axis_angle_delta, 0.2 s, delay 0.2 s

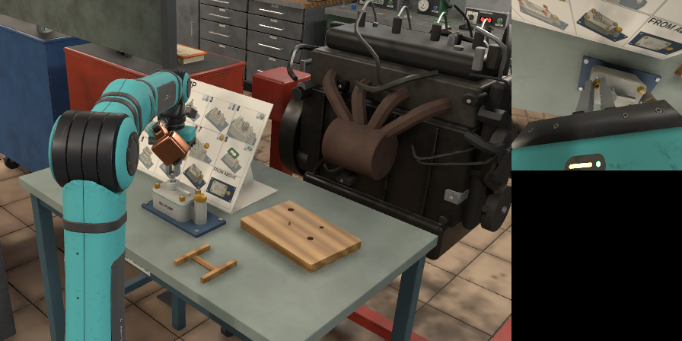R 566 441 936, 0 0 -100, 51 -86 0, 12. Camera -257 -671 1583, 64 64 -42, 71 -70 4

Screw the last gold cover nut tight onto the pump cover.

position: 0.0 0.0 -1.3; rotation: -0.08 0.10 0.99 0.9; gripper: 0.0
